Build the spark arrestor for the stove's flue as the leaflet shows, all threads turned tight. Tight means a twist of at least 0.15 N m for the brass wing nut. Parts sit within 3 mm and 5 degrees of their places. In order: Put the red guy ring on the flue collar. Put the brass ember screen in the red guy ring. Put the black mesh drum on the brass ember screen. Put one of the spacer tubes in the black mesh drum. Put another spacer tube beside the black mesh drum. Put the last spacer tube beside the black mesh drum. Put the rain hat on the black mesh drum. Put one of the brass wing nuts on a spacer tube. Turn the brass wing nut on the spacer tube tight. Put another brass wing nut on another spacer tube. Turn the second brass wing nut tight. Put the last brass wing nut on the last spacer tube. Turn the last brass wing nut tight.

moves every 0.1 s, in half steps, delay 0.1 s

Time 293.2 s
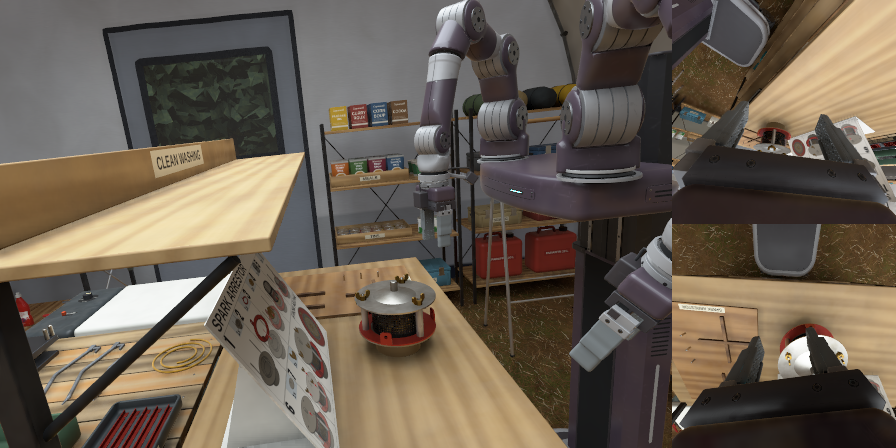C514 R554572479499600500528500404060e577451499 L580580368474588541417500445094e602469376

R519490538
R510494520
hold
hold
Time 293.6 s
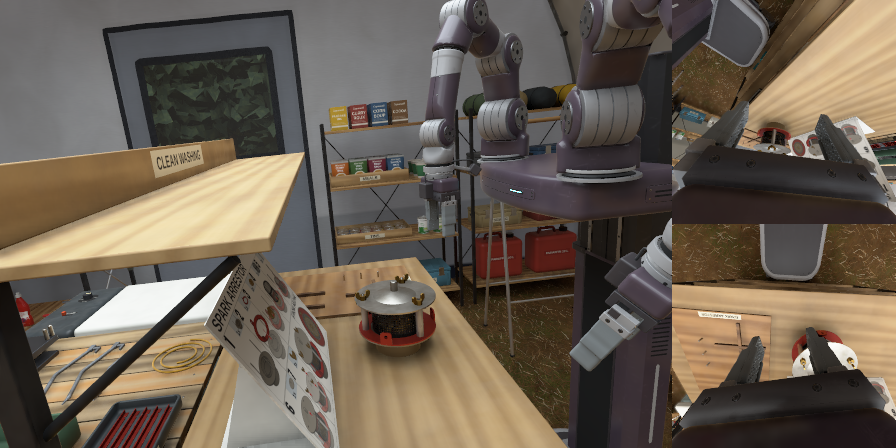C514 R557570486500600500528500404060e579449502 L580580368474588540417500445094e602469376

hold
hold
hold
hold
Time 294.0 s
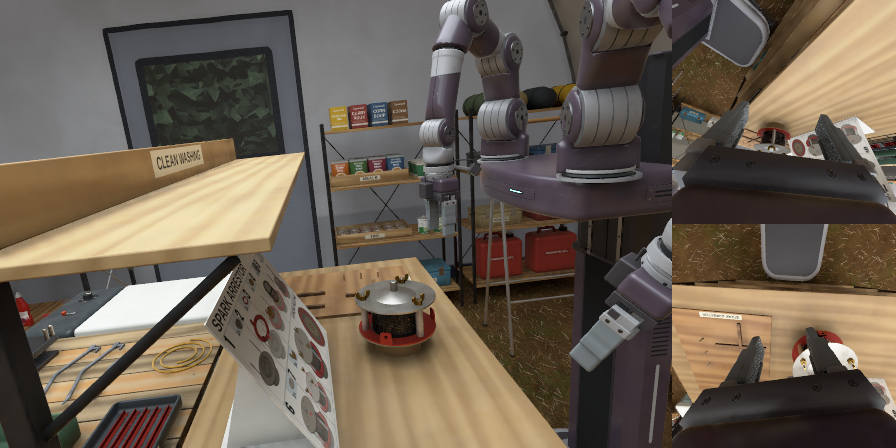C514 R557570486500600500528501404060e579449502 L580580368474588540417500445094e602468376

hold
hold
hold
hold
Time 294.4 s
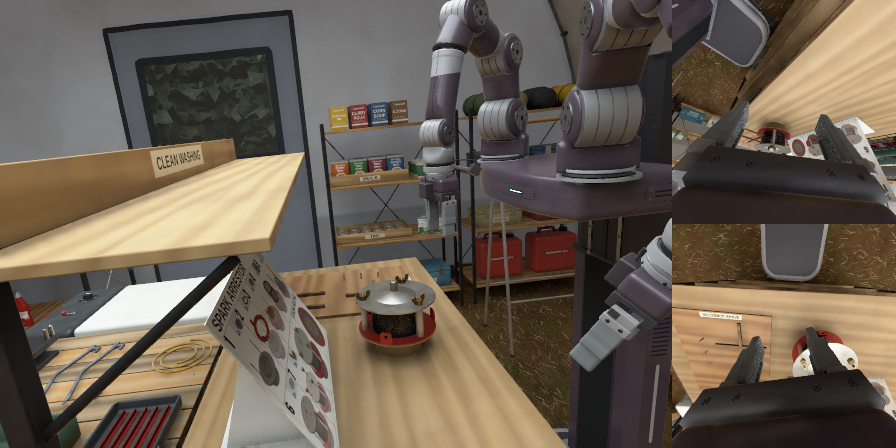C514 R557570486500600501528501404060e579449502 L580580368474588540417500445094e602468376

done
